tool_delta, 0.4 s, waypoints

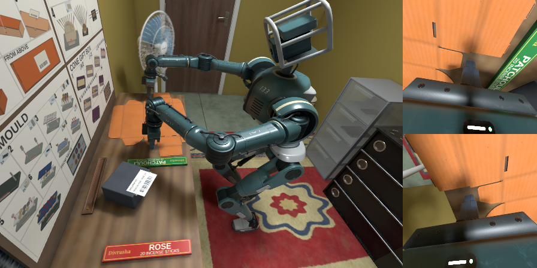R -250 621 1059, -13 99 -3, 22 0 -98, 0. L -150 621 631, -12 99 -4, 24 -1 -97, 0. Base. Camera 634, 7 64 77, 99 -11 0

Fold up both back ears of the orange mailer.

R502516498499501500501 L502487498501500500501 B500500500
